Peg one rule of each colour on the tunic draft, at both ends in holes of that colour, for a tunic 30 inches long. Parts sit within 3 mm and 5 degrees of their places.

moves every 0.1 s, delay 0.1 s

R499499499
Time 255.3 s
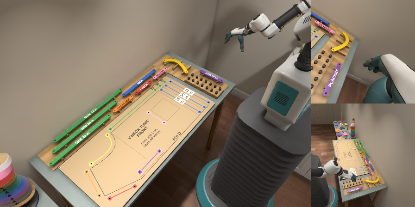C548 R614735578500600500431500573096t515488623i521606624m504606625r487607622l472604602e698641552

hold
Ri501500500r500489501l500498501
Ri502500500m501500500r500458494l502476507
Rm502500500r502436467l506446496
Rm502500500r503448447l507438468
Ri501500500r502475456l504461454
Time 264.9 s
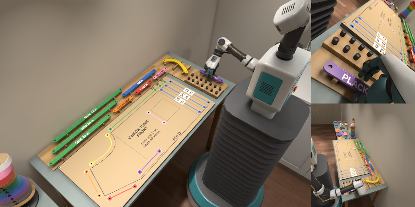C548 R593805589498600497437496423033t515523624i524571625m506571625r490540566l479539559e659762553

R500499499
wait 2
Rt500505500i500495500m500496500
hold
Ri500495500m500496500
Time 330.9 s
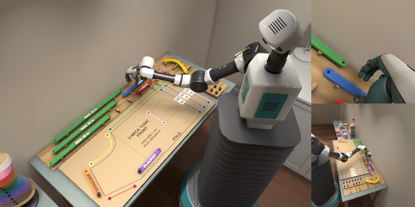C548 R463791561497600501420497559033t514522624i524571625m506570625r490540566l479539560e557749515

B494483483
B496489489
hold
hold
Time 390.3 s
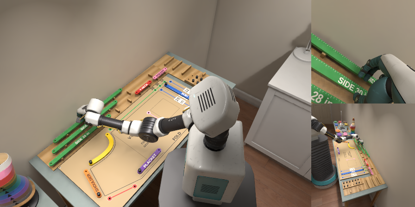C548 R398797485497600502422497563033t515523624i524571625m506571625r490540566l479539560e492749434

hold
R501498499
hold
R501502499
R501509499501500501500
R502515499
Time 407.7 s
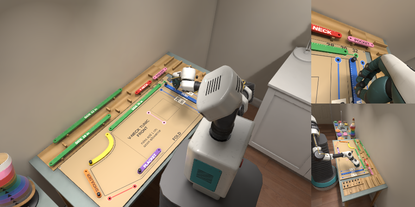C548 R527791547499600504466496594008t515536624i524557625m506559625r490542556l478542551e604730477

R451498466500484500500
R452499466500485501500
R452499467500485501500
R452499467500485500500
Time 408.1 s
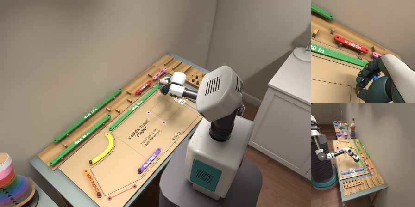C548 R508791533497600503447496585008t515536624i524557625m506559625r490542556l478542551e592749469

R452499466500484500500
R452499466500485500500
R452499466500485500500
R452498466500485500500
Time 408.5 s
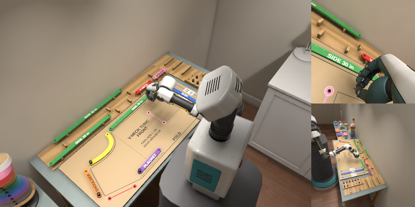C548 R489790520497600503430496572008t515536624i524557625m506559625r490542556l478542551e574762458

R452498466500484500500
R453498467500485500500
R453499466500485500500
R452498466500485500500
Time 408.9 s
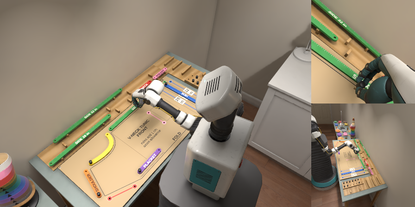C548 R470790507497600502417496555008t515536624i524557625m506559625r490542556l478542551e554767448

R453498466500485500500
R453498466500485500500m500494498r500501500
R453499466500485501500
R453498467500485501500
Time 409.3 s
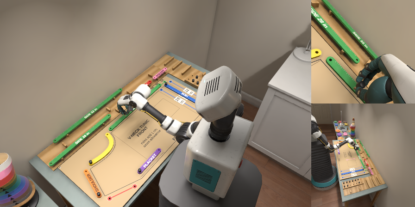C548 R451790494497600501407497537007t515536624i524557625m506559625r490542556l478542551e536765438

R456499468500486500500
R461500471500487500500
R473506479500491501500t501506499i499496499m500496498
R485510488
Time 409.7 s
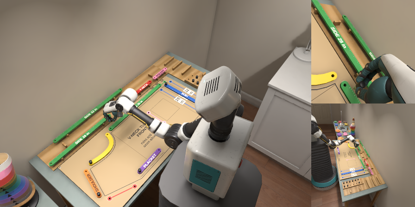C548 R434791482497600500402497519008t515536624i524557625m506559625r490543556l478542551e522760432

R495508495500499500500t501507498i499495498
hold
hold
hold
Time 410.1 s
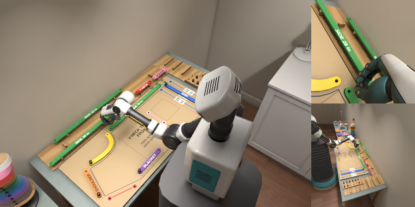C548 R432794480497600500401497517008t515535624i524557625m506558625r490543556l478542551e520759431

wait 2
R501499499
hold
Rt500508498i499496499
hold
Rt500509497
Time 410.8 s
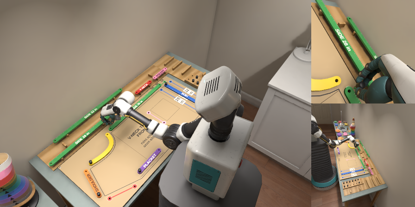C548 R432794480496600500401496517008t515535624i524557625m506558625r490543556l478542551e520759431

hold
Rt501507498
R501500499
R501502498
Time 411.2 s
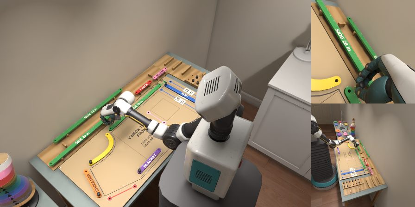C548 R432794480496600500401496517008t515535624i524557625m506559625r490543556l478542551e520759431

R502504498t500507498l500500501
R502504497
R502504497
R502504497
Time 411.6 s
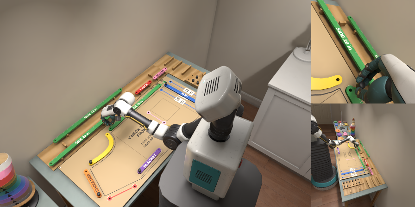C548 R432796480496600500401496517008t515535624i524557625m506559625r490543556l478542551e521760430

R501504498
R501504498
R501503499
R500503499501500500500
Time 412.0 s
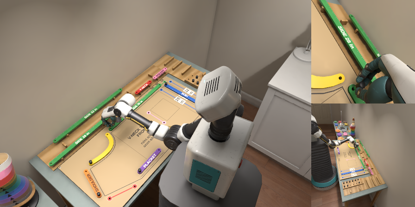C548 R433798479496600500401496517008t515535624i524557625m506559625r490543556l478542551e521760430

R499502500
R497501500
R498500500
R499502499
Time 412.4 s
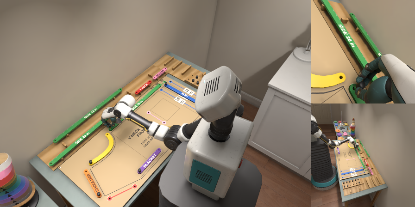C548 R432800480497600501401496517008t515535624i524557625m506559625r490543556l478542551e521760430

R501504498
R500498499t501508498
R501498499t501509497l501500500
hold
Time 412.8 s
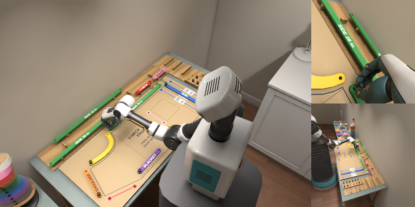C548 R432800480496600501401496517008t515535624i524557625m506558624r490543556l478542551e521760430

hold
hold
hold
R502501498
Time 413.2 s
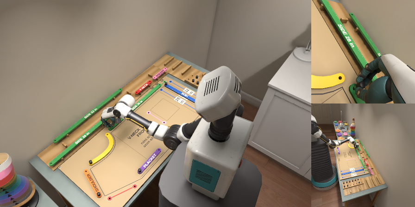C548 R432800480496600501401496517008t515535624i524557625m506559625r490543556l478542551e521760430

R501504498t501513496i498493497m500494497
R501507498t501515495i498492497m500493497
R501509498499499500500t501517494i498491497m500492497
R502511498m500493497
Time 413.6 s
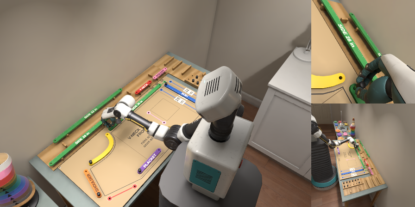C548 R432801480496600501402496517007t515535624i523556625m506558624r490543556l478542551e521760430

R501512498
R501511498
hold
hold
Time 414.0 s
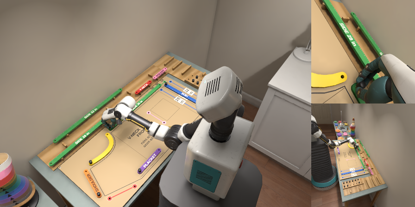C548 R432803480495600501401495516007t515536624i523556625m506558624r490543556l478542551e522760431

hold
R501507498
R501508498
R501510498
R501510498
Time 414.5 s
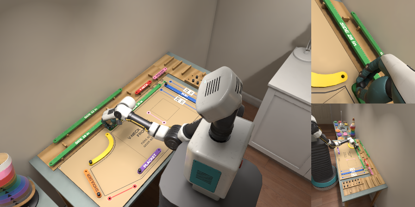C548 R432803480495600501401495516007t515536624i523556625m506558624r490543556l478542551e522760431

hold
hold
hold
R501503498t501513496i499494498m500494498
R501500498t500504499i500498499m500498499
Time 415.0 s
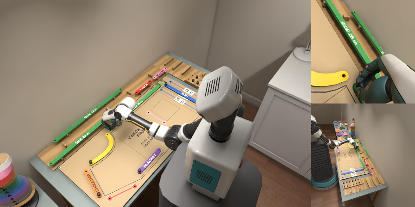C548 R432804480495600501401495516007t515536624i523556625m506558624r490543556l478542551e522760430

R501496498t500499500i500501500m500501500
R501492498t500497500i500503500m500503500
R501485498t500495500i500504500m500504500
R501480498i499503500
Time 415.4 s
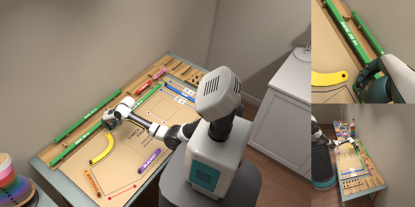C548 R432803479496600500401496516012t515533624i524559625m506561625r490543556l478542551e522760430

R507484501t500498500
R512492503t500499500i500504500r500500503l500499503
R513498504t500499500m500501500r500499504
R509499503m500501501r500498507l501497504
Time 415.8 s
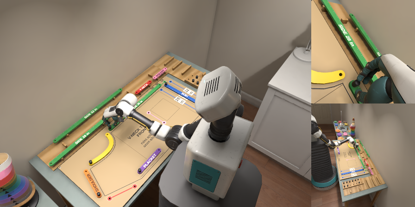C548 R435798480496600500401496516018t515530624i523563625m506563624r490543558l478541553e523761431

R505499501l501499504
Rr500500503l500500503
Rr500500502l500500503
Rr500500502
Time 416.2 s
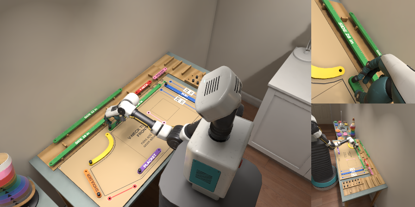C548 R437799481496600500401496516020t515530624i524565625m506564625r490541564l478540557e525762431

Rr500499502
R499499499l501500501
R498500500501501500500
R497501500r500500501
hold
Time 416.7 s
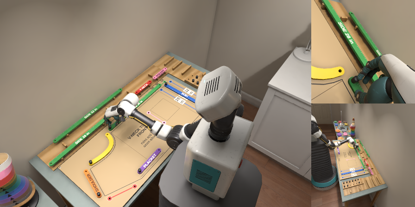C548 R437799481496600501401496517020t515530624i524565625m506564625r490540566l479539559e525762431

R500501499
R501502499
R501504499
R502504499500500499500
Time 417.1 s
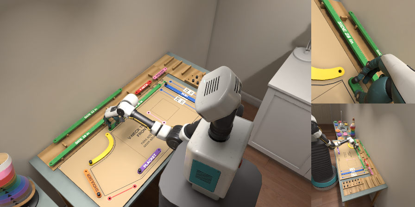C548 R436800481496600501402496517020t515530624i524564625m506564625r490540566l479539559e524762431

R503506499
R503508499
R503510498
R503511498
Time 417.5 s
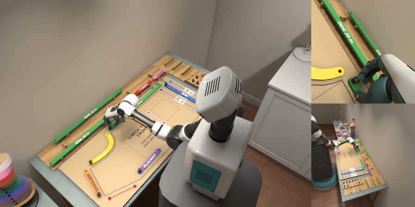C548 R436800482495600501402495517020t515530624i524564625m506564625r490540566l479539559e525762431

R503511498i500501501
hold
Ri501502501
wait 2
Ri500502501
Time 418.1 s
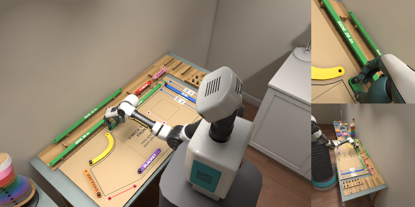C548 R436801482494600501402494517020t515530624i524564625m506564625r490540566l479539559e525762431

R504503497
R504492497
R511485504499503498500i500501501
R524482515500509499500i500499500
R539488525500514500500
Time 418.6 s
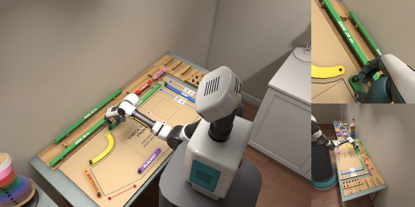C548 R438798482496600501402496518021t515530624i524566626m506564625r490540566l479539559e526762431

R548494530500517500500
R551497533500519500500
R551498533500520499500
R550499533500520499500
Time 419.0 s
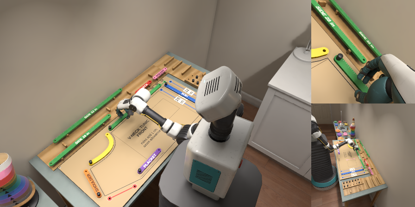C548 R455796494496600501408496539021t515529624i524566626m506564625r490540566l479539559e539767436

R550499533500519500500
R550499533501519500500
R551498533501519500500
R551498533500520499500
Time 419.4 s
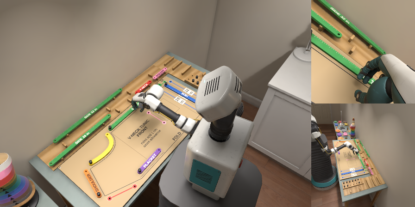C548 R475796508497600502422496562021t515529624i524566626m506564625r490540566l479539559e557768445

R551498533500520500500
R550498533500519500500
R551499533500519500500
R551498534500520499500
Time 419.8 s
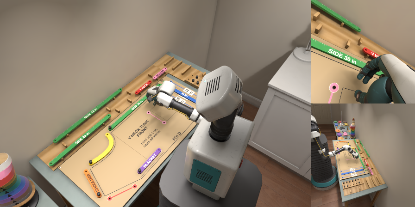C548 R495796521497600503441496581021t515529624i524566626m506564625r490540566l479539559e576763455

R550498534501520499500
R550498534501520500500
R550499533500519500500
R551499534500520500500
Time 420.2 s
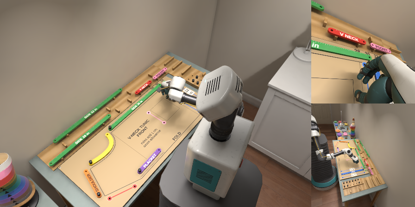C548 R516796535499600503465496594021t515529624i524566626m506564625r490540566l479539559e592752465

R550499533500520500500
R550498533500520500500
R550498533500519499500
R551498534500520499500
